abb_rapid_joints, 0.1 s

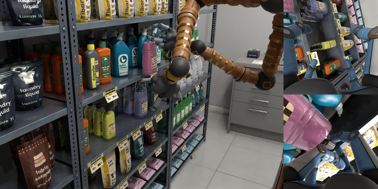R joints 78 12 -99 124 -38 -30 43, 753 -118 1385, 98 9 17, -17 -1 99, 0, tips 0 34 122, 20 -5 174, 0 32 179, -24 -5 176. L joints -39 93 139 134 -28 -98 -96, 558 158 1148, 58 -50 -64, -81 -41 -41, 140, tips 0 80 179, 80 0 179, 0 -80 179, -79 0 179. Torso joints 622. Camera -7 1270 1581, 48 -81 -33, -86 -51 0
T_ROB_R: MoveAbsJ [77.9,11.7,-99.4,123.7,-37.8,-30.2,42.6], vmax, fine, tool0;
T_ROB_R: g_MoveTo 0.0;
T_ROB_R: Set_thumb [0.0,34.2,122.0];
T_ROB_R: Set_index [20.4,-5.4,174.1];
T_ROB_R: Set_middle [0.0,32.2,178.9];
T_ROB_R: Set_ring [-24.0,-5.5,175.9];
T_ROB_L: MoveAbsJ [-38.6,93.1,139.4,134.0,-28.1,-98.5,-96.0], vmax, fine, tool0;
T_ROB_L: g_MoveTo 139.6;
T_ROB_L: Set_thumb [0.0,79.7,179.3];
T_ROB_L: Set_index [79.5,0.0,178.8];
T_ROB_L: Set_middle [0.0,-79.5,178.7];
T_ROB_L: Set_ring [-79.4,0.0,178.8];
Set_torso [622.3];

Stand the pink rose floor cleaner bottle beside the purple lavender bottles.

T_ROB_R: MoveAbsJ [82.9,16.8,-106.1,127.7,-32.4,-33.8,42.0], vmax, fine, tool0;
T_ROB_R: Set_thumb [0.0,34.2,121.9];
T_ROB_R: Set_index [5.8,0.0,165.4];
T_ROB_R: Set_middle [0.0,32.6,178.4];
T_ROB_R: Set_ring [-7.1,0.2,167.1];
T_ROB_L: MoveAbsJ [-40.0,92.6,140.6,133.6,-26.6,-98.5,-97.4], vmax, fine, tool0;
T_ROB_L: g_MoveTo 139.3;
T_ROB_L: Set_thumb [0.0,79.2,179.3];
T_ROB_L: Set_index [79.9,0.0,178.8];
T_ROB_L: Set_middle [0.0,-79.9,178.7];
T_ROB_L: Set_ring [-79.8,0.0,178.7];
